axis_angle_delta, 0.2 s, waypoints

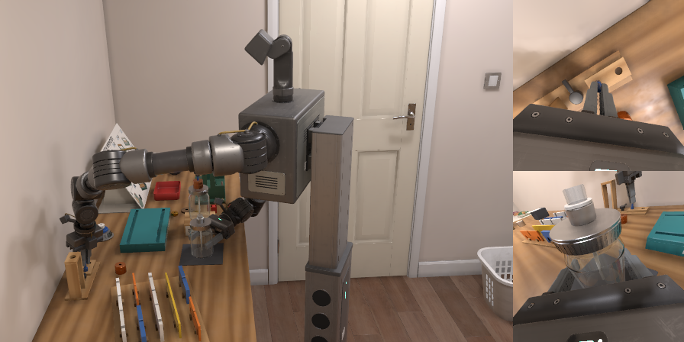R 336 59 57, 41 88 -24, 91 -42 0, 79. L 643 302 54, 19 -7 -98, -34 -94 0, 6. Base. Camera -464 1656 1016, 32 -87 -37, -94 -34 -1

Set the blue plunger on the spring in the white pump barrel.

right position: 0.0 0.0 0.0; rotation: -0.79 -0.53 -0.31 0.1; gripper: 7.1
left position: 0.0 0.0 0.4; gripper: 0.0
base: 0.0 0.0 0.0
